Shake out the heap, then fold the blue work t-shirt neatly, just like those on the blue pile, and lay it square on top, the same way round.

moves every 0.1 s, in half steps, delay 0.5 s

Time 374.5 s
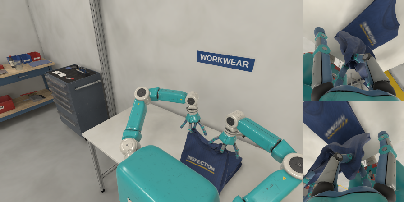C529 R587681435491599508438501422002t500494621i576500622m500509623r424500622e623640366 L554678475508599491562502578002t500503621i583500619m500488621r425500622e480627500

R516514515 L518516516
R516514515 L518516518
R518516516 L518516518
R518516516 L518518518
R517514513e500508506 L518518516
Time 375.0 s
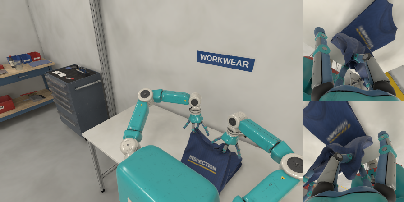C529 R593686440491599508438501422002t500494621i576500622m500509623r424500622e623643368 L560682480508599491562502578002t500503621i583500619m500488621r425500622e485631501

R515514513e500508506 L518516516
R514516515e500510506 L518518516
R516518515e500510508 L518518516
R516516515 L518518518
R515516513 L516518515
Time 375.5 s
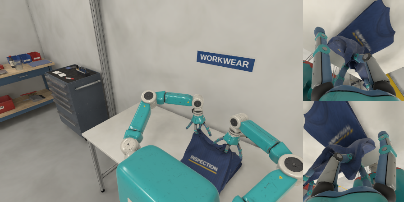C529 R598691444491599508438501422002t500494621i576500622m500509623r424500622e624647371 L565688485508599491562502578002t500503621i583500619m500488621r425500622e489634501

R515516513 L516518515
R515518513502500501500 L516518515
R515518513 L516520515501500498500
R515518513502500499500 L516520515
R514518515 L516520515501500496500
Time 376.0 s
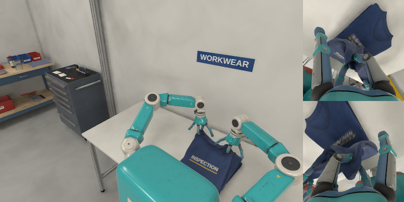C529 R602696449491599508438501422002t500494621i576500622m500509623r424500622e623649374 L571694490508599491562502578002t500503621i583500619m500488621r425500622e494638501

R515518513504500499500 L514520515
R515518513 L514520517501500496500
R513518512 L516520515
R513518512502500499500 L514522515501500498500
R513518512504500499500 L514520515501500498500
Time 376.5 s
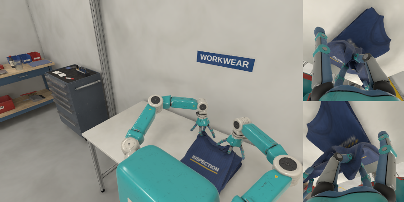C529 R607702453492599509438502422002t500494621i576500622m500509623r424500622e624653376 L576700494509599491562501578002t500503621i583500619m500488621r425500622e498643501

R510514509 L512516510501500496500
R508512507 L508512507
R505506504 L505506506
R501502502502500501500 L503504503
R500500500
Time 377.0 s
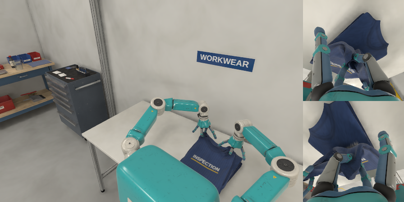C529 R610707456492599512438504422002t500494621i576500622m500509623r424500622e624657378 L580706498511599491562500578002t500503621i583500619m500488621r425500622e502648502

hold
L498496499
hold
hold
hold
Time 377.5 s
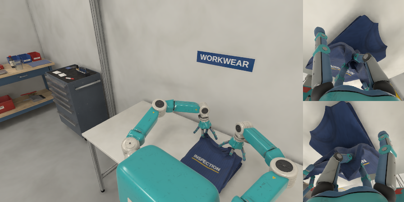C529 R612711458491599513437505422002t500494621i576500622m500509623r424500622e624660379 L582710500513599492563498578002t500503621i583500619m500488621r425500622e503650502

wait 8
R500498500 L498498499
R500500500 L500500500
R502504501501500498500 L501506502499500498500
R503508503 L503510503
R505514506502500499500 L503512505
R507516506e499504502 L505516506501498498500
R507518504502500499500 L505518504501498496500
R505518506 L503520505501500496500
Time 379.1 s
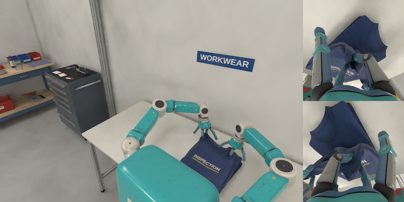C529 R613711458491599514437505422002t500494621i576500622m500509623r424500622e624660379 L582710501513599492562498578002t500503621i583500619m500488621r425500622e504651502

R505520506502500499500 L503520505
R505520506 L505520506501500498500
R505518504503500497500 L505518504501500496500
R505518504503500497500 L501520502
R503520503 L501520502502498499500
